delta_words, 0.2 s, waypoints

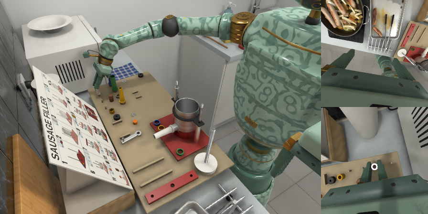R -318 599 824, -44 87 -24, -49 0 87, 17. L 226 318 138, 0 100 0, -48 0 87, 110. Base. Camera 730, -1 67 74, 100 1 0

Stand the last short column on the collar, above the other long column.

R up 2 tipaway 0 close 17 L down 1 near 1 B500500500
